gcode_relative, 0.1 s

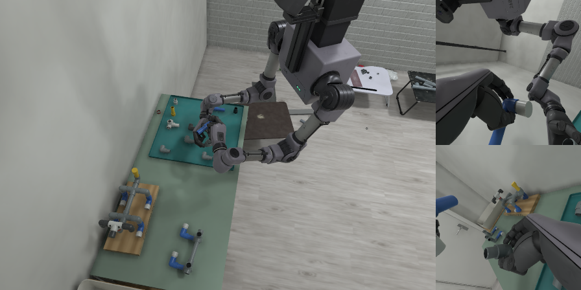R 480 -31 210, -12 97 -20, 97 7 -25, 27, tips 15 23 124, 22 64 125, 5 66 125, -12 43 56, -28 40 51. L 456 -20 356, 18 -89 -41, 49 45 -75, 26, tips 10 -27 123, 22 -65 126, 5 -71 127, -12 -43 55, -28 -41 51. Base. Camera 766 786 1428, -23 -53 -82, -93 36 3

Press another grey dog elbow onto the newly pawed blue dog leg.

T1 G91 G1 X7.5 Y7.9 Z17.8 A6.1 B2.9 C0.1 S12.5
T2 G91 G1 X-4.1 Y-4.4 Z8.7 A-4.8 B-2.8 C-0.8 S11.0
